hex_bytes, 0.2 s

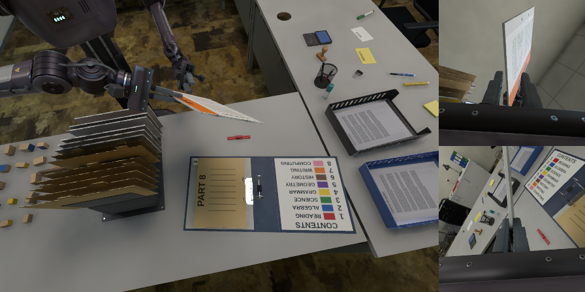R -141 450 384, 90 44 2, -31 65 -69, 4. L -142 592 557, 31 -33 -89, 38 -82 43, 26. Base. Camera 1616, -5 89 46, 100 5 0

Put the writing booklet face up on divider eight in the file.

76387F9E97FE8B499CFFF800800800800800800C2D800800800
